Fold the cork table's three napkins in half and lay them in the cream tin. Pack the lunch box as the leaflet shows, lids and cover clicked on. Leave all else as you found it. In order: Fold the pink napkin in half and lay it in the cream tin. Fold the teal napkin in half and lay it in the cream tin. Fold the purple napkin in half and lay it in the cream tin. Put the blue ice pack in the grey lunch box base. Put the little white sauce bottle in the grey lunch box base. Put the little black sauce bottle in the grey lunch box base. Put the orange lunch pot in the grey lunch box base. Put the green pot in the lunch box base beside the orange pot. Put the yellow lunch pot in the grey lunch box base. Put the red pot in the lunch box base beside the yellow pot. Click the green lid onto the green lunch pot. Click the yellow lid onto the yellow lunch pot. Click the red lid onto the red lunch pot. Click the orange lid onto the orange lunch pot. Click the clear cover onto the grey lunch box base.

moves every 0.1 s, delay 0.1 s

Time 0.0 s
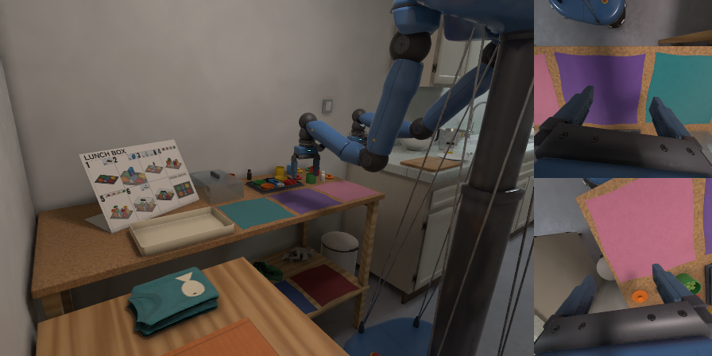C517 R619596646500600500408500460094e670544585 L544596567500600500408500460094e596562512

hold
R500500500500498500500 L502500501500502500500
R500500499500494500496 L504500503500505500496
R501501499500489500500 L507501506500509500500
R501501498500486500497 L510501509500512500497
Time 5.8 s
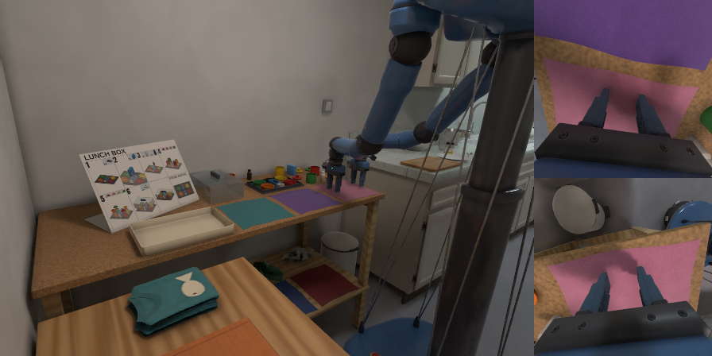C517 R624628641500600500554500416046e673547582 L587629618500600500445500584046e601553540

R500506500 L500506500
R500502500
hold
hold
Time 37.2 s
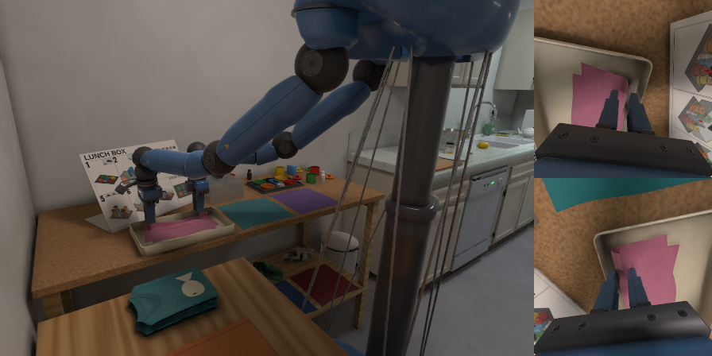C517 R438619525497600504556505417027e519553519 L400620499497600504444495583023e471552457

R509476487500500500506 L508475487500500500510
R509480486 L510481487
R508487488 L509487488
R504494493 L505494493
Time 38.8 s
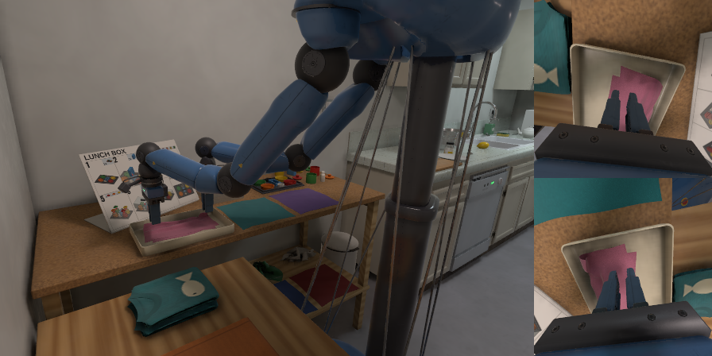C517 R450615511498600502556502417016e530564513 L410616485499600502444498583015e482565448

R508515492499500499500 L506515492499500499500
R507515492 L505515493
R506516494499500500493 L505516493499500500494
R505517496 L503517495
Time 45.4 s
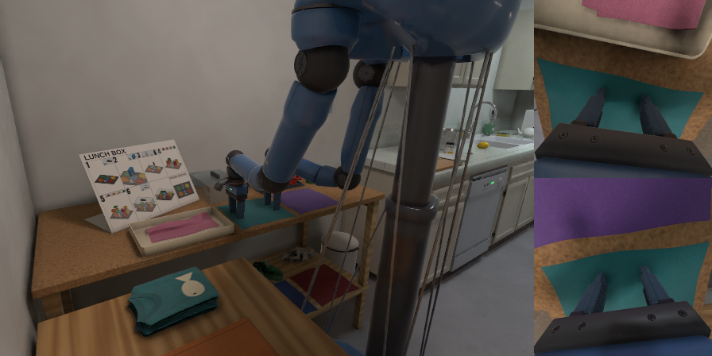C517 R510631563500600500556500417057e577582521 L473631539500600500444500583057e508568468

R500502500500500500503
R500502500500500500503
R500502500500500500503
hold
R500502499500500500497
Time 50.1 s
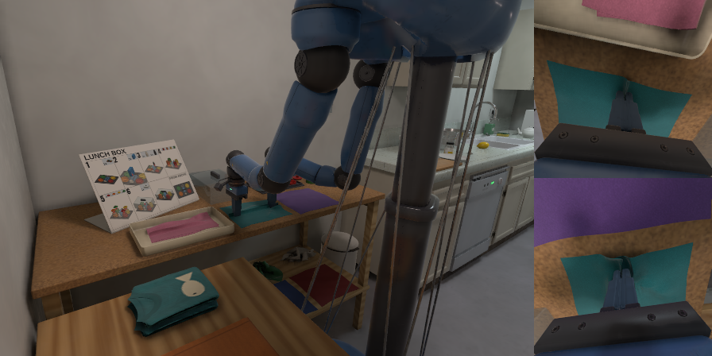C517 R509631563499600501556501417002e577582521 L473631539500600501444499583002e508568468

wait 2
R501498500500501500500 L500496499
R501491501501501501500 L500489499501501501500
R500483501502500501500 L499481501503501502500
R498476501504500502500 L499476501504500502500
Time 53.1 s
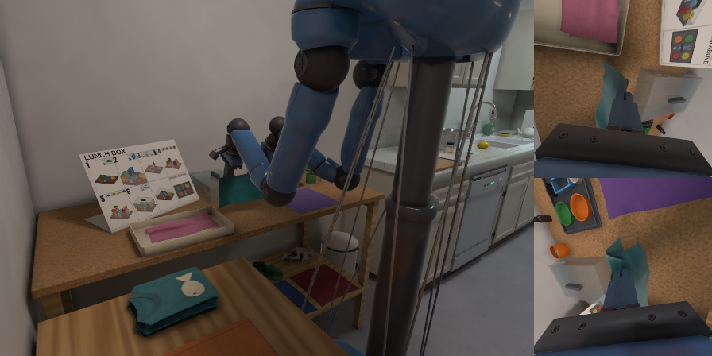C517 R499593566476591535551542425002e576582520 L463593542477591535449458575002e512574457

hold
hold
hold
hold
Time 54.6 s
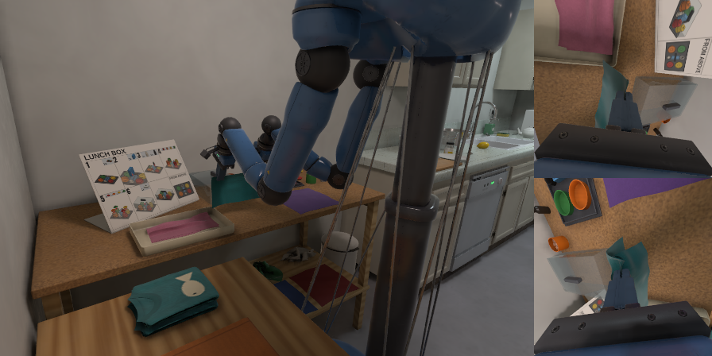C517 R490592562476591535551542425002e570581521 L454592538477591535449458575002e509573457

R464496486 L463496486500499501500
R464496486 L464497486
R464497486 L464497486
R464499486 L464499485
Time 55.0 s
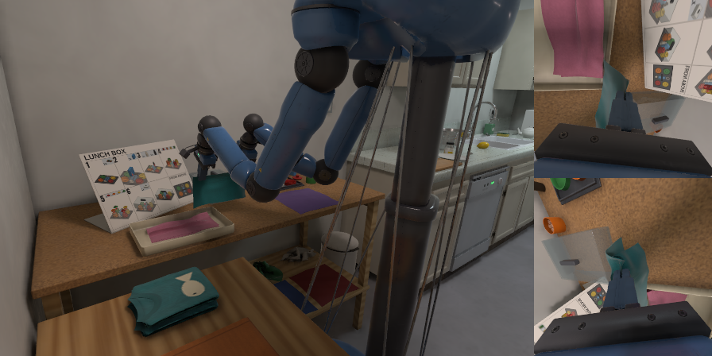C517 R473590556477591535551542425002e557578522 L437590532476591535449458575002e501571457

R464500485 L463500485
R463500485 L462500485
R462500485 L462500485
R463500485 L463501485
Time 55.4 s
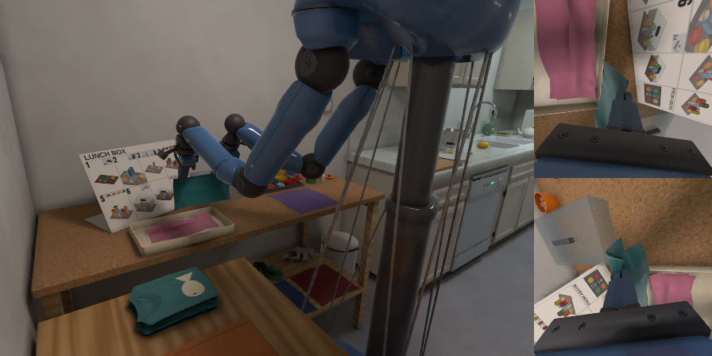C517 R457590549477591535551542425002e544572521 L421590525477591535449458575002e493567456

R464501486 L464501485
R464501487 L464500486
R465502487 L465502486
R467508488 L467508487
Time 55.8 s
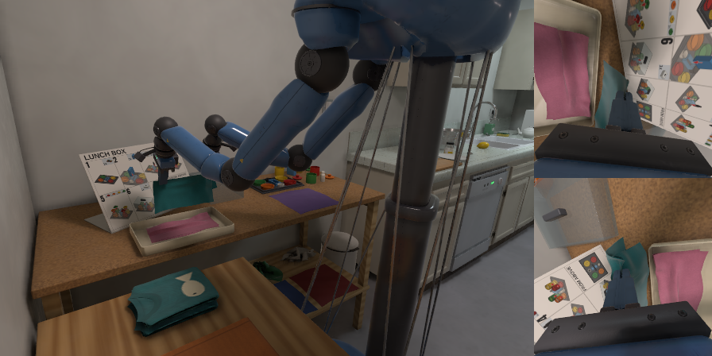C517 R441591543477591535551542425002e531565519 L405591518477591535449458575002e483562456

R470513489 L469513489
R477514492 L476513492
R485512496 L485511495
R493507499 L494506498
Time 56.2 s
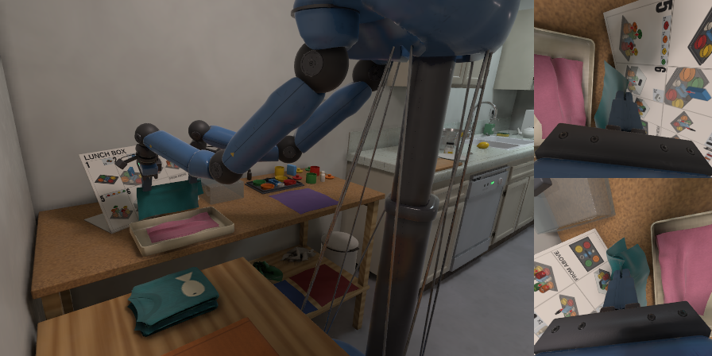C517 R428596538477591535551542425002e522556517 L392597514477591535449458575002e476557455

L499501500
hold
hold
hold
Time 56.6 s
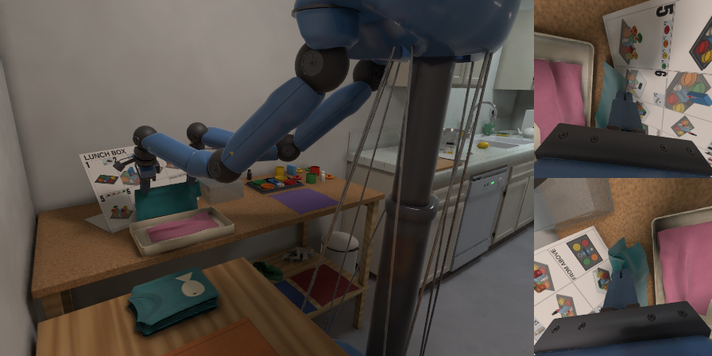C517 R428597538476591535551542425002e521555516 L392598514476591535449458575002e475556454

hold
hold
hold
hold
R502503497 L502503498
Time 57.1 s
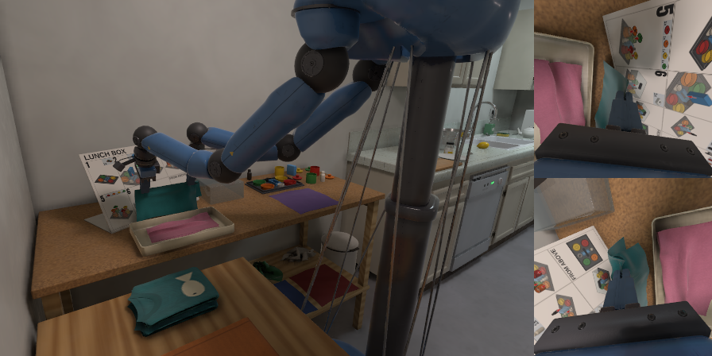C517 R427598538476591535551542425002e521555516 L392598514476591535449458575002e475556455

R504508494 L503508496
R506511490 L504512493
R508513488 L506515491
R508513487 L507515490
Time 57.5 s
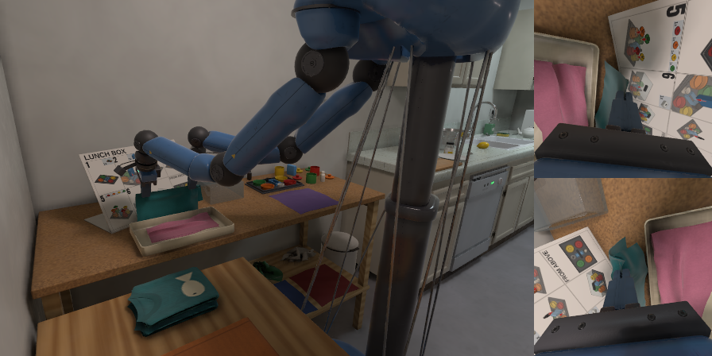C517 R429601535476591535551542425002e522557515 L393602512476591535449458575002e476558453

R509513486 L507513490
R509512485 L507512489
R510511486 L507512489
R510511485 L508511488
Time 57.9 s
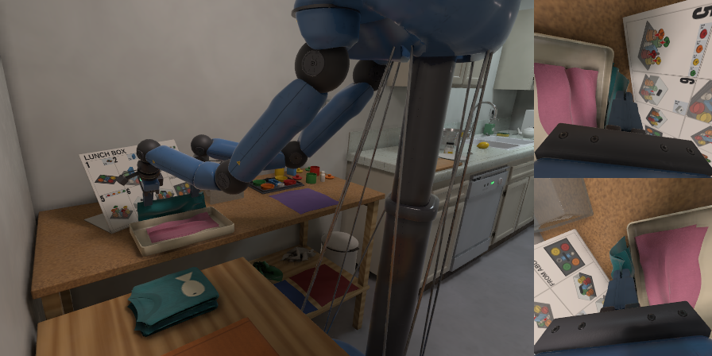C517 R433607529476591535551542425002e526560513 L396608507476591535449458575002e480563450

R510511485 L509510487
R510510485 L508509488
R510509484 L508509488
R511510485 L509509487
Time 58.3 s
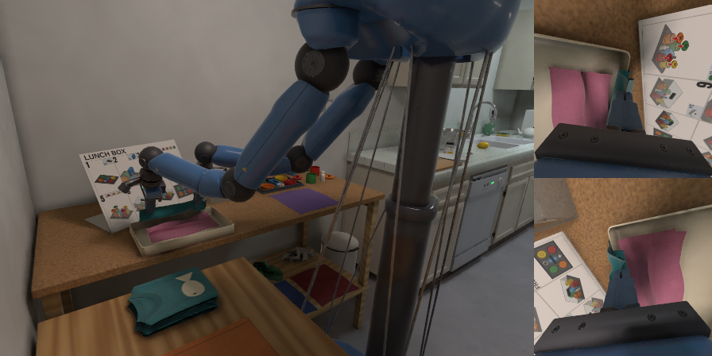C517 R438612522476591535551542425002e531564510 L400613502476591535449458575002e485567446

R511509485 L509508487
R511509484 L509508486
R511508484 L509507486
R511508484 L509507486
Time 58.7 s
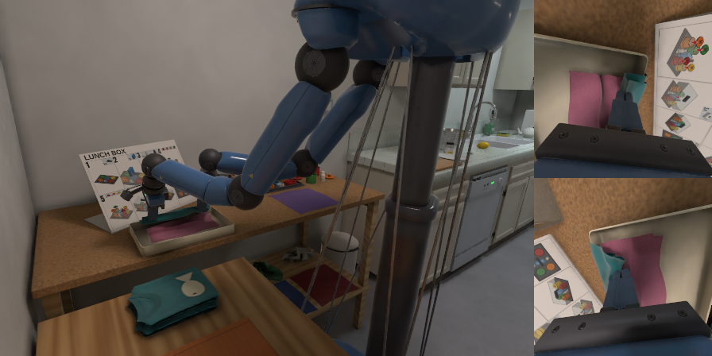C517 R443616515476591535551542425002e535567508 L404617496476591535449458575002e490571442

R511508484 L510507485
R511507484 L509507485
R511508485 L509508486
R511509485 L510509486
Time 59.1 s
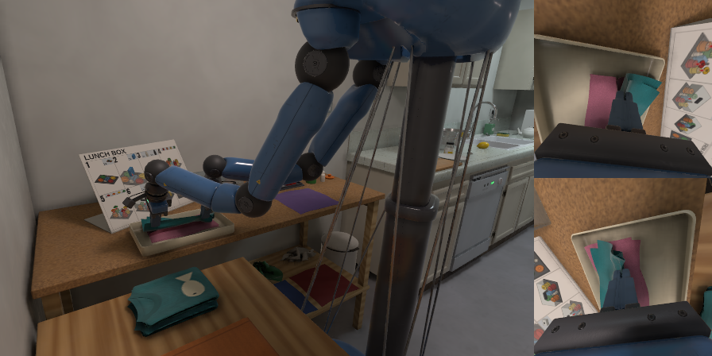C517 R447620508476591535551543425002e539569505 L408620489476591535449458575002e495574438

R511510485 L509509485
R511510484 L509510485
R510510486 L509510485
R508508489 L507508488
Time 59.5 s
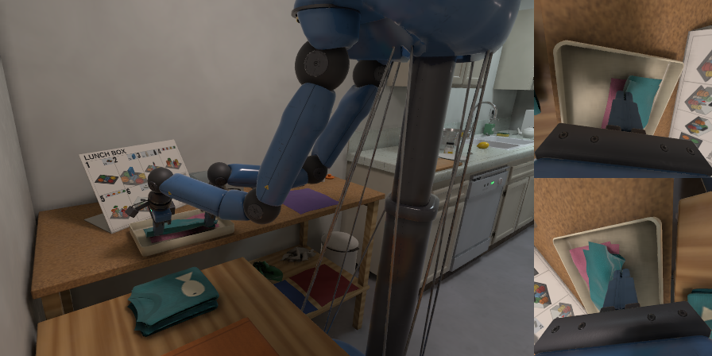C517 R452624501476591535551543425002e542571503 L413624483476591535449458575002e501577435

R506506493 L505506492
R503503497
R501501499 L501501499
hold
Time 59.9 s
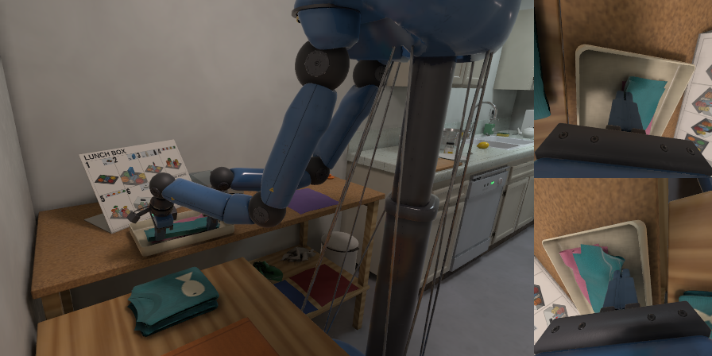C517 R454626498476591535551542425002e544571502 L415626480476591535449458575002e504578433

hold
hold
R499497503
R498495505
R496495506
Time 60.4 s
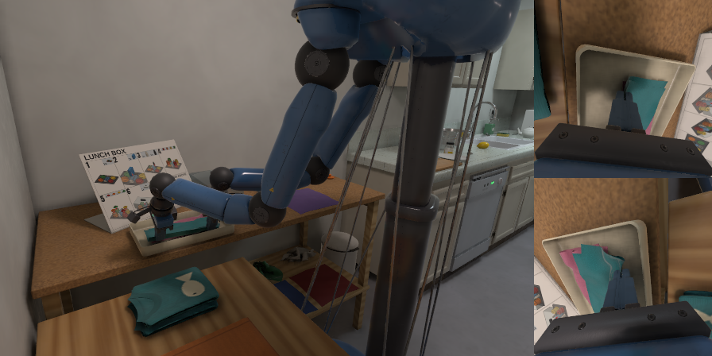C517 R454626499476591535551542425002e544571502 L415627480476591535449458575002e504578433

R495496508
R494496509
R494497509
R494500509 L500499500
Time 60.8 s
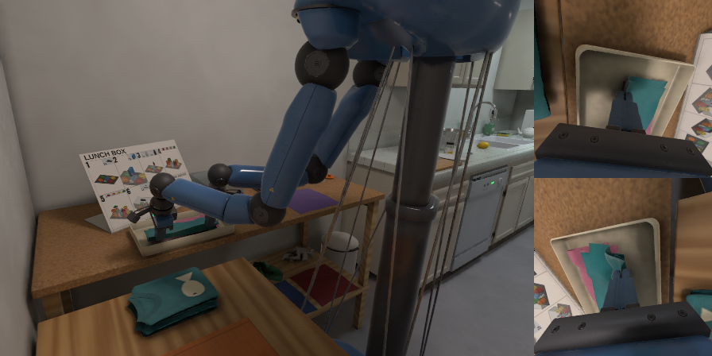C517 R452624502476591535551542425002e542571503 L415627480476591535449458575002e504578433

R494501509
R496502507
R497503505
hold
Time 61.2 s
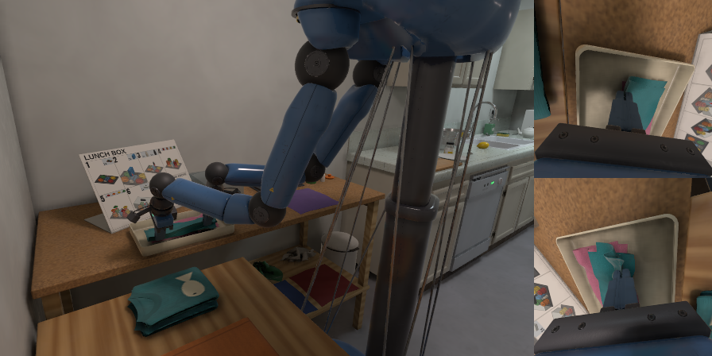C517 R449625506476591535551542425002e541570504 L414626480476591535449458575002e504578433

hold
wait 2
R501500500500500500510
R500499500
R500499500
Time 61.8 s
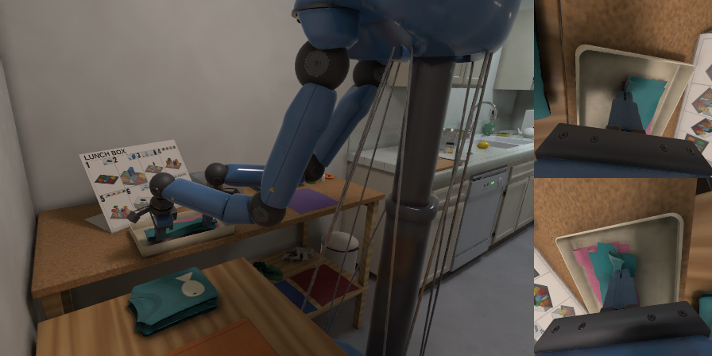C517 R449625506476591535551542425002e540570505 L414626480476591535449458575002e504578433

hold
hold
hold
hold
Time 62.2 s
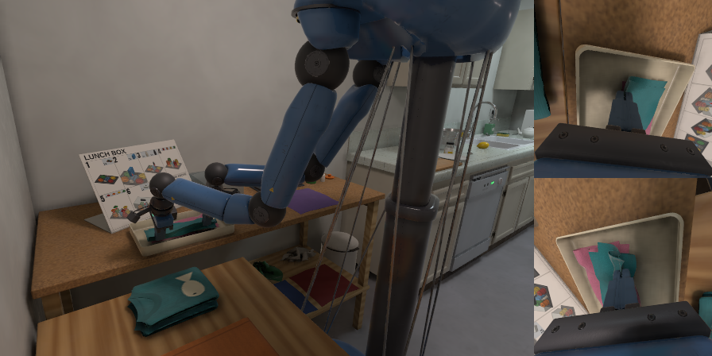C517 R449625506476591535551542425003e540570504 L414626480476591535449458575002e504578433

R500499500500500500497
hold
hold
hold
hold
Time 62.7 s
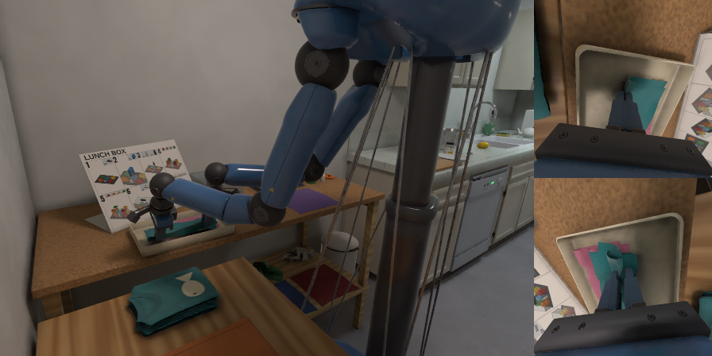C517 R449625506476591535551542425010e540570504 L414626480476591535449458575002e504578433

R500500500500500500503
hold
R501500500500500500515
R501499499
R501498499500500500506
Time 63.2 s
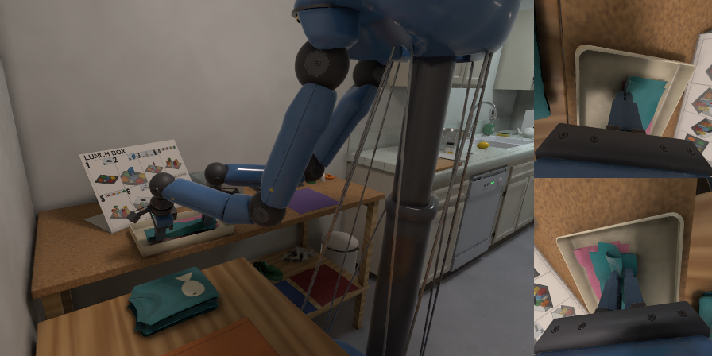C517 R449625506476591535551542425019e540570505 L414626480476591535449458575002e504578433

R501495499
R501493498498500499505
R502490499495500497500
R502488501494500496505
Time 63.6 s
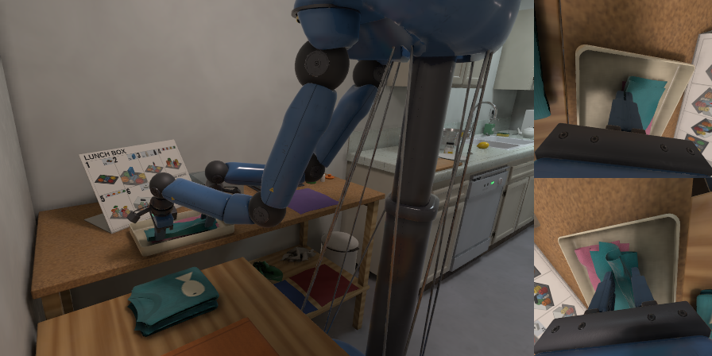C517 R449623505477591534551541424030e540570505 L414626480476591535449458575002e504578433

R502488503493500495500
R502491504493500495504
R501494504493500495500
R501497504493500495500
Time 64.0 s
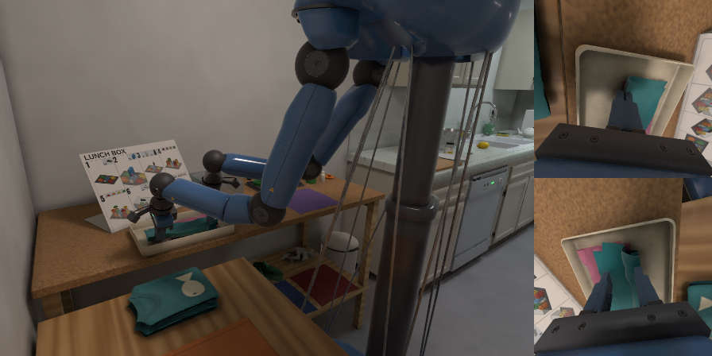C517 R450618506483596524554529421039e538569507 L414626480476591535449458575002e504578433

R502500504493500495500
R501500504493500496505
R501500504493500496500
R501501505493500495500
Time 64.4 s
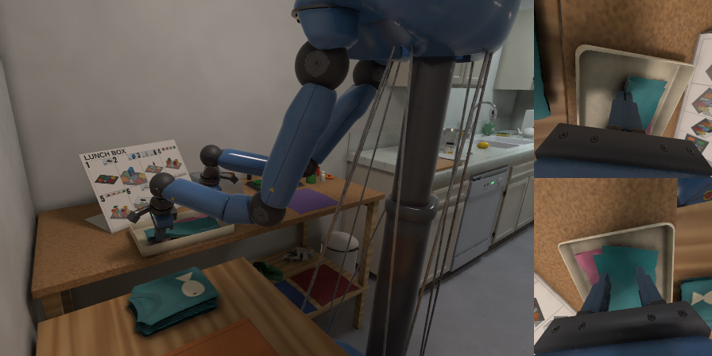C517 R450618508490599514555517418044e535567510 L414626480476591535449458575002e504578433

R501502506493500495500
R500501506494500496503
R501501505495500497500
R501501503496500498500
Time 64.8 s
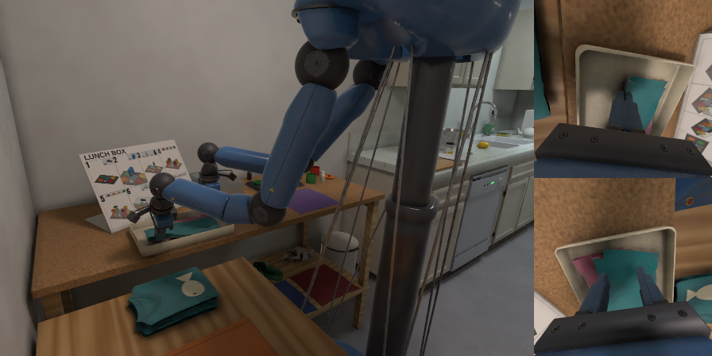C517 R450618511497600504556504417047e532565513 L414626480476591535449458575002e504578433

hold
hold
R500500500
hold
R500499500500500500503 L500500500500500500510
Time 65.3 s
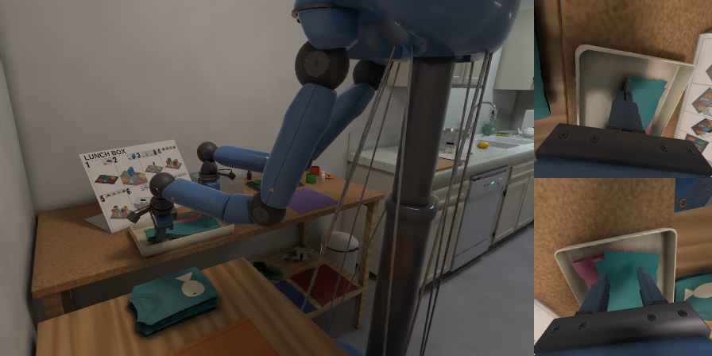C517 R451619512499600500556500417047e531564514 L414626480476591535449458575002e504578433

R501497501 L500500500500500500508
R503495502501500500500 L500499500500500500519
R503495502 L501498500
R503494501501500501503 L501497499500500500511
